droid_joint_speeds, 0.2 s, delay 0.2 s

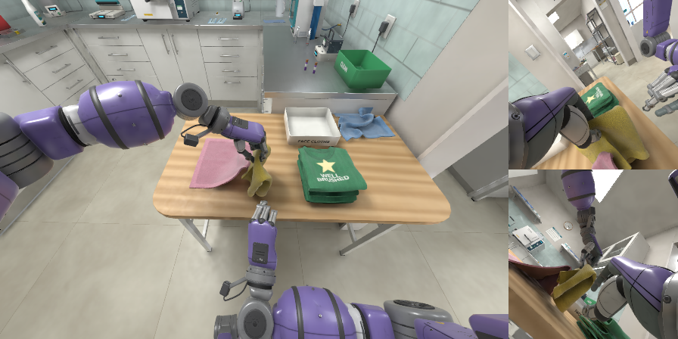R joints 35 23 -86 111 -90 -96 79, 359 -31 873, 87 -26 -42, 46 9 89, 17, tips 15 24 125, 16 70 125, 6 43 75, -10 40 66. L joints 103 38 -88 95 117 -45 -50, 487 -9 947, 0 -25 -97, -1 97 -25, 0, tips 15 -36 123, 16 -57 124, 7 -45 63, -10 -43 56. Torso joints 433. Base. Head 0 52. Camera 161 0 1309, 62 0 -78, 0 -100 0

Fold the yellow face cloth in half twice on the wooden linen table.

[0.00, 0.00, 0.00, 0.00, 0.00, 0.00, 0.00, 0.82, 0.000, 0.000, 0.000, 0.000, 0.000, 0.000, 0.000, 0.000, 0.000, 0.000, 0.000, 0.000, -0.02, -0.09, 0.01, -0.04, -0.03, 0.04, 0.04, 1.00, 0.000, 0.000, 0.000, 0.000, 0.000, 0.000, 0.000, 0.000, 0.000, 0.000, 0.000, 0.000, 0.000, 0.000, 0.000, 0.00, 0.00, 0.00]
